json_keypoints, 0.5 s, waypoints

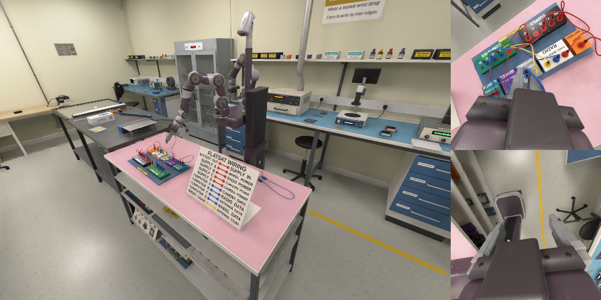R 309 -273 311, 0 0 -100, 0 -100 0, 94. L 284 563 182, 22 61 -76, 73 -62 -29, 14. Base. Camera -903 1273 773, 58 -67 -47, -77 -64 -3
{"right": {"points": [309.2, -273.2, 431.5, 309.2, -216.2, 311.5, 309.2, -330.2, 311.5]}, "left": {"points": [257.9, 489.9, 273.7, 296.5, 552.7, 177.5, 271.8, 573.7, 187.2]}, "base": [0.0, 0.0, 0.000]}

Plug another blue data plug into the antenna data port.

{"right": {"points": [309.4, -273.2, 431.4, 309.2, -216.3, 311.4, 309.2, -330.3, 311.5]}, "left": {"points": [267.9, 505.8, 228.6, 282.3, 573.8, 130.2, 262.4, 576.0, 130.8]}, "base": [0.1, 0.0, 0.000]}
